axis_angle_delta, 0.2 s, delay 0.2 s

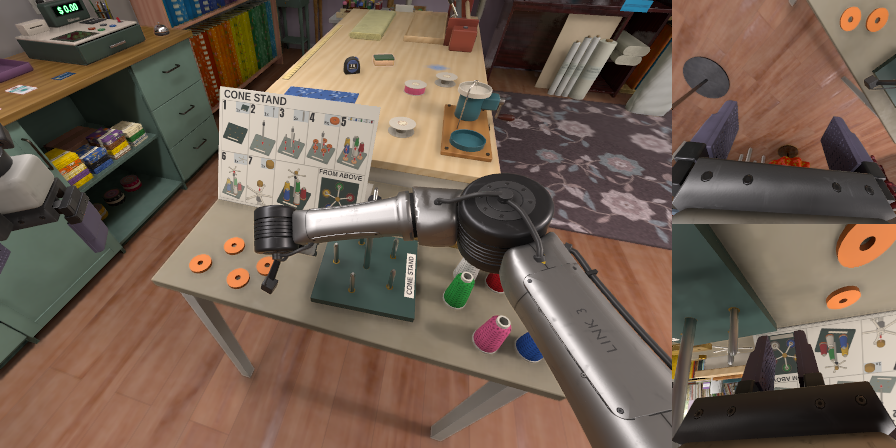R 654 -105 98, 46 -33 -82, 59 81 0, 25. L 556 217 334, 0 0 -100, 0 -100 0, 94. Base. Head -20 47. Camera 235 -27 606, 64 -23 -73, -34 -94 0

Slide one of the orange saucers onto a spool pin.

right position: 3.2 7.3 -3.8; rotation: 0.68 0.73 -0.06 2.2; gripper: 6.6
left position: 0.0 0.0 0.0; rotation: -0.84 -0.51 -0.18 0.1
base: 0.0 0.0 0.0
head: 0.2 0.1
